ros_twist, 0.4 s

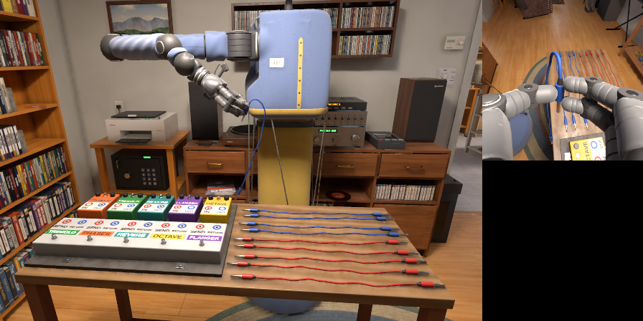R 543 -159 374, 11 81 -58, 99 -13 0, 6, tips 0 -19 159, 15 10 160, -15 10 161. Base. Camera 1541 -42 537, -94 -13 -33, -13 99 -1

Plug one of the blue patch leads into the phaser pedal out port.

twist: {linear: {x: 0.023, y: -0.068, z: 0.087}, angular: {x: 0.01, y: 0.00, z: -0.01}}
gripper: {position: 0.000}
thumb: {thumb_x: 0.000, thumb_y: -0.008, thumb_z: 0.005}
index: {index_x: 0.000, index_y: 0.007, index_z: 0.005}
middle: {middle_x: 0.000, middle_y: 0.007, middle_z: 0.005}
cmd_vel: {linear: {x: 0.000, y: 0.000}, angular: {z: 0.000}}
